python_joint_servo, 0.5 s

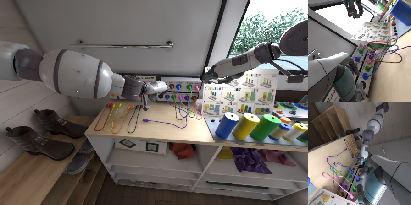R joints 151 75 -99 120 102 -48 -54, 708 -279 253, 64 -6 -77, 9 100 -1, 14, tips 24 34 133, 26 82 135, 8 55 93. L joints 148 36 -121 115 18 -31 68, 804 -35 117, 57 -10 -81, -44 80 -40, 13, tips 25 -34 133, 26 -82 135, 9 -54 93. Torso joints 288. Base. Head 0 35. Camera 263 0 454, 81 0 -58, 0 -100 0
right.servo_j([2.630, 1.313, -1.733, 2.090, 1.782, -0.833, -0.938])
right.gripper.move(0.014)
right.move_thumb(0.024, 0.034, 0.133)
right.move_index(0.026, 0.082, 0.135)
right.move_middle(0.008, 0.055, 0.093)
left.servo_j([2.578, 0.630, -2.118, 2.000, 0.314, -0.540, 1.191])
left.gripper.move(0.013)
left.move_thumb(0.025, -0.034, 0.133)
left.move_index(0.026, -0.082, 0.135)
left.move_middle(0.009, -0.054, 0.093)
torso.move(0.288)
base.move(0.000, 0.000, 0.000)
head.move(-0.002, 0.619)

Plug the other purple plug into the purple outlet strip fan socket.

right.servo_j([2.629, 1.314, -1.733, 2.090, 1.782, -0.832, -0.938])
right.move_thumb(0.025, 0.034, 0.133)
left.servo_j([2.567, 0.558, -2.084, 2.098, 0.556, -1.014, 1.192])
